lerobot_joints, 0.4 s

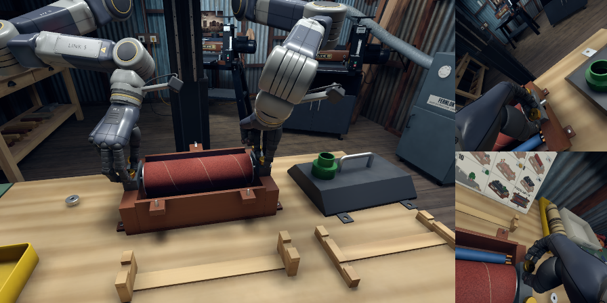R joints 40 69 -102 106 29 -88 95, 486 -153 116, 0 -1 -100, 92 -40 0, 21, tips 14 29 124, 24 65 125, 6 65 126, -10 43 56, -22 42 51. L joints 14 78 -95 46 104 -110 -147, 488 144 119, 0 0 -100, 100 -3 0, 21, tips 15 -29 125, 25 -65 126, 6 -65 126, -10 -43 56, -22 -42 51. Torso joints 677. Base. Camera 936 -27 397, -86 16 -48, 19 98 0
{"right_j1.pos": 39.9, "right_j2.pos": 69.2, "right_j3.pos": -102.2, "right_j4.pos": 106.0, "right_j5.pos": 29.4, "right_j6.pos": -87.8, "right_j7.pos": 95.5, "right_grip.pos": 22, "right_thumb_x.pos": 13.9, "right_thumb_y.pos": 28.5, "right_thumb_z.pos": 124.1, "right_index_x.pos": 24.1, "right_index_y.pos": 64.5, "right_index_z.pos": 125.3, "right_middle_x.pos": 5.5, "right_middle_y.pos": 64.6, "right_middle_z.pos": 125.6, "right_ring_x.pos": -10.5, "right_ring_y.pos": 42.5, "right_ring_z.pos": 56.1, "right_little_x.pos": -21.9, "right_little_y.pos": 41.9, "right_little_z.pos": 51.3, "left_j1.pos": 14.5, "left_j2.pos": 78.2, "left_j3.pos": -94.8, "left_j4.pos": 46.3, "left_j5.pos": 103.7, "left_j6.pos": -109.7, "left_j7.pos": -147.3, "left_grip.pos": 22, "left_thumb_x.pos": 15.4, "left_thumb_y.pos": -28.8, "left_thumb_z.pos": 124.6, "left_index_x.pos": 24.6, "left_index_y.pos": -65.0, "left_index_z.pos": 125.5, "left_middle_x.pos": 6.0, "left_middle_y.pos": -64.6, "left_middle_z.pos": 125.6, "left_ring_x.pos": -9.7, "left_ring_y.pos": -42.6, "left_ring_z.pos": 55.8, "left_little_x.pos": -21.8, "left_little_y.pos": -41.6, "left_little_z.pos": 50.7, "t1.pos": 676.6, "forward.pos": 0.0, "left.pos": 0.0, "turn_left.pos": 0.0}

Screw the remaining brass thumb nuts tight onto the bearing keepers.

{"right_j1.pos": 53.7, "right_j2.pos": 82.1, "right_j3.pos": -111.6, "right_j4.pos": 106.7, "right_j5.pos": 46.4, "right_j6.pos": -44.1, "right_j7.pos": 49.8, "right_grip.pos": 27, "right_thumb_x.pos": 13.8, "right_thumb_y.pos": 26.1, "right_thumb_z.pos": 124.1, "right_index_x.pos": 24.1, "right_index_y.pos": 67.3, "right_index_z.pos": 125.2, "right_middle_x.pos": 5.5, "right_middle_y.pos": 67.5, "right_middle_z.pos": 125.5, "right_ring_x.pos": -10.5, "right_ring_y.pos": 42.5, "right_ring_z.pos": 57.1, "right_little_x.pos": -21.9, "right_little_y.pos": 41.9, "right_little_z.pos": 52.3, "left_j1.pos": 29.8, "left_j2.pos": 74.3, "left_j3.pos": -89.2, "left_j4.pos": 56.6, "left_j5.pos": 111.4, "left_j6.pos": -93.9, "left_j7.pos": -109.0, "left_grip.pos": 28, "left_thumb_x.pos": 15.5, "left_thumb_y.pos": -26.8, "left_thumb_z.pos": 124.5, "left_index_x.pos": 24.1, "left_index_y.pos": -67.8, "left_index_z.pos": 125.5, "left_middle_x.pos": 6.0, "left_middle_y.pos": -67.9, "left_middle_z.pos": 125.4, "left_ring_x.pos": -9.8, "left_ring_y.pos": -41.7, "left_ring_z.pos": 57.1, "left_little_x.pos": -21.4, "left_little_y.pos": -41.6, "left_little_z.pos": 50.7, "t1.pos": 675.4, "forward.pos": 0.0, "left.pos": 0.0, "turn_left.pos": 0.0}
